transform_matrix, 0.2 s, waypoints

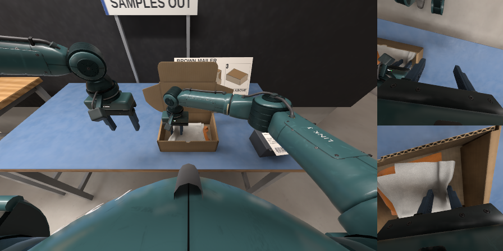R 491 58 42, 1 2 -100, 0 100 2, 34. L 384 213 208, 0 1 -100, 1 100 1, 70. Base. Head 0 49. Camera 108 0 526, 66 0 -75, 0 -100 0
right matrix: -1.000 -0.003 0.006 0.491 -0.003 1.000 0.023 0.058 -0.006 0.023 -1.000 0.042; gripper: 0.034
left matrix: -1.000 0.005 0.000 0.384 0.005 1.000 0.007 0.213 0.000 0.007 -1.000 0.208; gripper: 0.070
base: 0.000 0.000 0.000
head: -0.001 0.848

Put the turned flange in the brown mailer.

right matrix: -1.000 -0.003 0.006 0.491 -0.003 1.000 0.023 0.058 -0.006 0.023 -1.000 0.058
head: -0.001 0.847
